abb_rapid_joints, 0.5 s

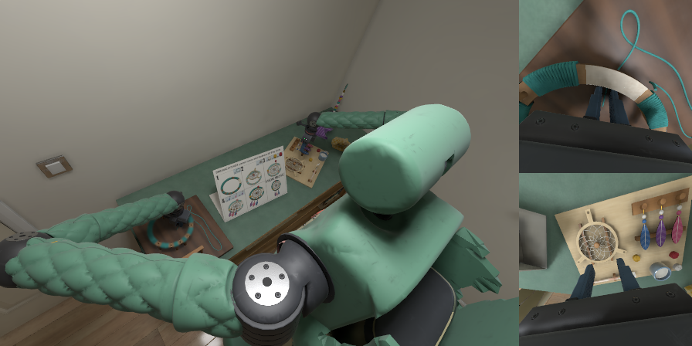R joints 74 80 -102 103 80 -64 2, 621 -611 169, 0 1 -100, 40 -92 -1, 41. L joints 75 45 -119 107 65 -57 22, 622 215 34, 0 0 -100, -77 -64 0, 15. Torso joints 920. Base. Camera 62 371 1130, 42 -49 -76, -61 -78 16
T_ROB_R: MoveAbsJ [74.0,80.0,-101.6,103.0,80.5,-63.8,1.9], vmax, fine, tool0;
T_ROB_R: g_MoveTo 40.5;
T_ROB_L: MoveAbsJ [75.5,44.7,-118.9,107.2,64.6,-57.1,22.5], vmax, fine, tool0;
T_ROB_L: g_MoveTo 14.9;
Set_torso [920.4];
Set_base [0.0,0.0,0.0];

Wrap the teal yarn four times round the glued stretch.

T_ROB_R: MoveAbsJ [74.0,79.9,-101.6,102.9,80.5,-63.8,1.9], vmax, fine, tool0;
T_ROB_L: MoveAbsJ [75.4,44.6,-118.9,107.1,64.7,-57.1,22.4], vmax, fine, tool0;
T_ROB_L: g_MoveTo 11.9;
